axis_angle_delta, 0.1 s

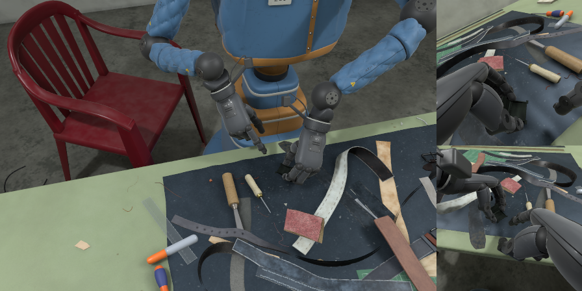R 404 -185 59, -10 56 -82, 96 -16 -23, 8, tips 32 50 118, 29 109 122, 6 41 68, -13 38 60. L 532 -135 15, -13 -31 -94, -97 23 5, 26, tips 15 -8 123, 24 -54 121, 6 -48 117, -14 -42 56. Camera 1084 -437 813, -65 14 -75, 23 97 -2

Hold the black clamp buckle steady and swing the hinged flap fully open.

right position: 0.0 0.0 0.0; gripper: 6.4; thumb: -1.3 -5.9 0.6; index: 0.0 -0.2 0.1; middle: 0.0 0.3 0.7; ring: 0.0 0.1 0.5
left position: -0.8 -0.4 -1.2; rotation: -0.86 -0.51 0.01 0.4; gripper: 1.1; thumb: 0.4 -1.0 0.0; index: -0.1 1.6 -0.9; middle: 0.0 -0.6 0.4; ring: 0.0 0.0 0.1
